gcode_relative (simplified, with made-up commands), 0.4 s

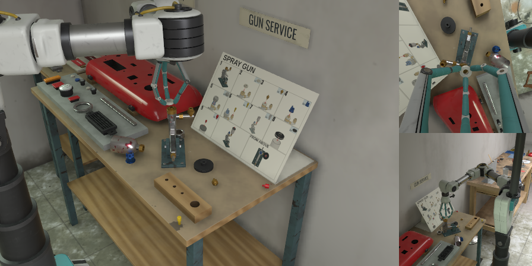R 532 -97 183, -1 -1 -100, -61 79 0, 26, tips 0 -19 199, 17 10 198, -17 10 199. Base. Camera -129 -1076 814, 53 66 -54, 78 -63 0

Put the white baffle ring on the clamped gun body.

G91 G1 X1.1 Y-0.1 Z-7.8 A0.1 B-0.1 C0.0 S11.4
